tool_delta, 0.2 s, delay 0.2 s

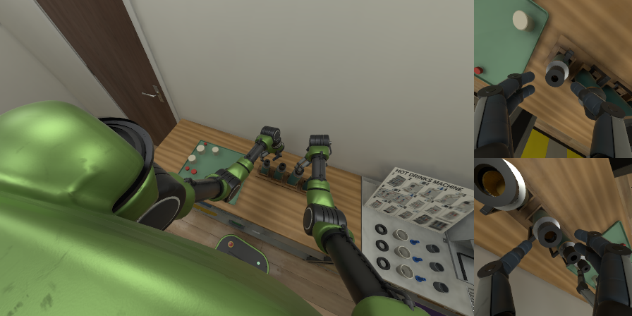R 373 788 436, -21 97 -13, -83 -24 -50, 66, tips 0 -42 146, 12 41 147, -12 41 147. L 193 823 513, -17 99 -1, 98 17 8, 56, tips 0 37 146, 12 -36 146, -12 -36 146. Base. Head 31 58. Camera 1020, 0 85 53, 100 0 0

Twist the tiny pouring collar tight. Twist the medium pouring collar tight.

R500492527500500500478t500515499i500487499m500487499 L500504527500500500474t500487500i500512500m500512500 B500500500 E500500
